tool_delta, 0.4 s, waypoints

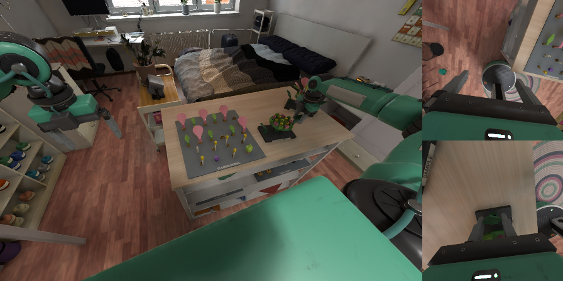R 484 514 594, 0 100 -1, 20 -1 -98, 39. L -330 307 264, 0 100 0, 93 0 36, 110. Base. Camera 1450, 1 76 65, 100 -1 0

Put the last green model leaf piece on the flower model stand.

R501499502499500501490 L500501500500500500500 B500500500
